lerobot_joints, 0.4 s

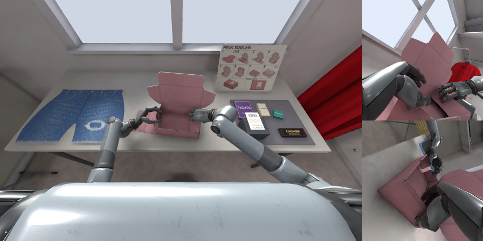R joints 6 42 -39 117 39 -45 -41, 500 -98 60, 45 -2 -89, 18 98 7, 37, tips 17 23 123, 26 77 124, 6 76 124, -15 73 121. L joints -1 14 5 84 112 -68 -32, 498 125 92, -7 -98 -16, -92 13 -38, 33, tips 17 -22 124, 26 -71 125, 6 -71 125, -15 -72 121. Torso joints 668. Base. Camera 116 0 668, 53 0 -85, 0 -100 0
{"right_j1.pos": 6.0, "right_j2.pos": 41.5, "right_j3.pos": -38.5, "right_j4.pos": 117.2, "right_j5.pos": 38.8, "right_j6.pos": -45.1, "right_j7.pos": -41.2, "right_grip.pos": 39, "right_thumb_x.pos": 16.8, "right_thumb_y.pos": 22.9, "right_thumb_z.pos": 122.8, "right_index_x.pos": 26.3, "right_index_y.pos": 77.0, "right_index_z.pos": 124.4, "right_middle_x.pos": 5.6, "right_middle_y.pos": 75.9, "right_middle_z.pos": 124.3, "right_ring_x.pos": -14.9, "right_ring_y.pos": 73.1, "right_ring_z.pos": 120.8, "left_j1.pos": -0.8, "left_j2.pos": 13.7, "left_j3.pos": 5.1, "left_j4.pos": 83.9, "left_j5.pos": 112.2, "left_j6.pos": -67.7, "left_j7.pos": -32.0, "left_grip.pos": 34, "left_thumb_x.pos": 16.8, "left_thumb_y.pos": -22.1, "left_thumb_z.pos": 123.6, "left_index_x.pos": 25.7, "left_index_y.pos": -71.3, "left_index_z.pos": 124.8, "left_middle_x.pos": 5.6, "left_middle_y.pos": -71.4, "left_middle_z.pos": 124.7, "left_ring_x.pos": -14.8, "left_ring_y.pos": -71.9, "left_ring_z.pos": 121.0, "t1.pos": 667.9, "forward.pos": 0.0, "left.pos": 0.0, "turn_left.pos": 0.0}

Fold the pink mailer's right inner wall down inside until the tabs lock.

{"right_j1.pos": 2.0, "right_j2.pos": 38.8, "right_j3.pos": -40.2, "right_j4.pos": 115.8, "right_j5.pos": 24.7, "right_j6.pos": -40.0, "right_j7.pos": -42.7, "right_grip.pos": 30, "right_thumb_x.pos": 16.8, "right_thumb_y.pos": 27.3, "right_thumb_z.pos": 122.9, "right_index_x.pos": 26.2, "right_index_y.pos": 72.3, "right_index_z.pos": 124.4, "right_middle_x.pos": 5.6, "right_middle_y.pos": 73.3, "right_middle_z.pos": 124.3, "right_ring_x.pos": -14.8, "right_ring_y.pos": 69.5, "right_ring_z.pos": 120.7, "left_j1.pos": -0.3, "left_j2.pos": 13.1, "left_j3.pos": 5.5, "left_j4.pos": 81.6, "left_j5.pos": 112.7, "left_j6.pos": -68.5, "left_j7.pos": -33.3, "left_grip.pos": 40, "left_thumb_x.pos": 10.7, "left_thumb_y.pos": -15.5, "left_thumb_z.pos": 122.7, "left_index_x.pos": 25.8, "left_index_y.pos": -71.4, "left_index_z.pos": 124.8, "left_middle_x.pos": 5.6, "left_middle_y.pos": -71.3, "left_middle_z.pos": 124.7, "left_ring_x.pos": -14.8, "left_ring_y.pos": -70.9, "left_ring_z.pos": 121.0, "t1.pos": 667.2, "forward.pos": 0.0, "left.pos": 0.0, "turn_left.pos": 0.0}
